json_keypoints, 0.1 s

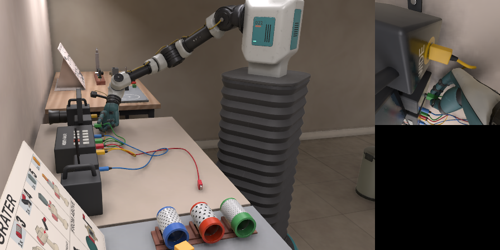R 435 -540 41, 90 42 -5, -5 -1 -100, 6, tips 14 28 125, 24 49 125, 8 49 127, -10 43 56, -22 42 51. Base. Camera 1381 466 503, -81 -49 -32, -53 85 4
{"arm": {"points": [326.7, -590.5, 46.7, 435.9, -539.6, 53.7, 434.6, -539.8, 27.7], "thumb": [14.4, 28.2, 125.2], "index": [24.4, 49.2, 125.3], "middle": [8.4, 49.4, 126.8], "ring": [-9.8, 43.1, 55.8], "little": [-21.9, 42.0, 50.9]}, "base": [0.0, 0.0, 0.000]}

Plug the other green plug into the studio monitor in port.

{"arm": {"points": [330.6, -593.1, 47.9, 439.7, -542.2, 52.2, 438.7, -542.5, 32.2], "thumb": [16.9, 51.5, 118.1], "index": [21.8, 41.7, 121.6], "middle": [4.9, 39.1, 120.5], "ring": [-9.9, 42.8, 55.8], "little": [-21.4, 41.7, 51.1]}}
